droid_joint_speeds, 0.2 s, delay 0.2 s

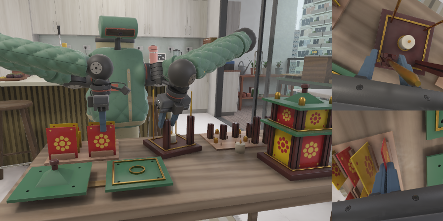R joints 113 40 -109 118 -77 79 -13, 665 -106 874, 0 0 -100, 100 -6 0, 2. L joints 115 35 -118 101 134 -85 67, 700 115 884, -45 -11 -89, -24 97 1, 39. Torso joints 460. Camera 1490 -108 1115, -94 26 -22, 27 96 1

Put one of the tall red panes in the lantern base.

[0.00, 0.00, 0.00, 0.00, 0.00, 0.00, 0.00, 1.00, 0.17, -0.01, 0.02, -0.05, 0.15, -0.14, 0.00, 0.65, -0.001]
